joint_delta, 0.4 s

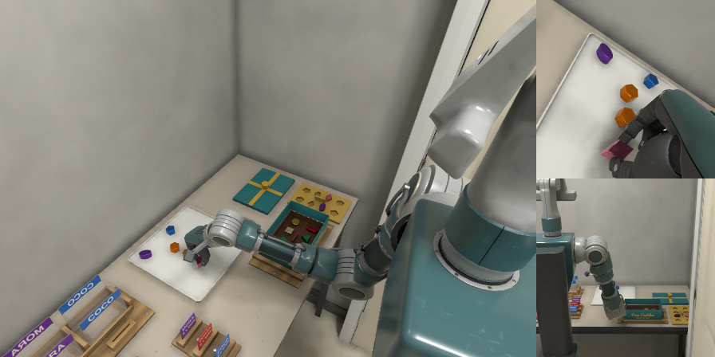R joints 12 13 -10 97 -2 -73 28, 560 -199 843, 0 0 -100, 96 -29 0, 6, tips 15 31 124, 15 62 126, 7 44 69, -10 40 61, -21 40 55. Torso joints 787. Base. Camera 170 287 1628, 29 -72 -63, -92 -40 4

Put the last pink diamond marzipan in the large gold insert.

R511568582498578485460494t500508498i501492498m500500497r500501498l500501498 B500500500
